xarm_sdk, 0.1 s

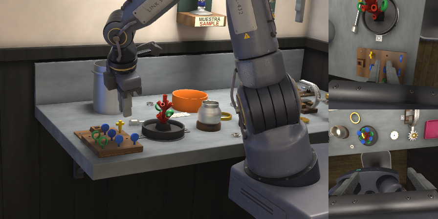R 307 -133 327, 0 0 -100, 0 -100 0, 110. L 383 378 97, 27 -21 -94, -96 0 -27, 14. Base. Camera -792 911 499, 84 -46 -29, -46 -88 6
right.set_servo_cartesian([306.7, -133.1, 327.3, 179.9, 0.0, 0.0])
right.set_gripper_position(850)
left.set_servo_cartesian([382.8, 378.3, 97.1, -163.8, -11.4, -93.1])
left.set_gripper_position(105)
base.move(0.0, 0.0, 0.0)

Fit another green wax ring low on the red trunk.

right.set_servo_cartesian([307.0, -132.7, 327.3, 179.9, 0.1, 0.0])
left.set_servo_cartesian([387.0, 420.0, 90.2, -172.5, -11.7, -91.4])
base.move(-0.1, 0.1, 0.0)
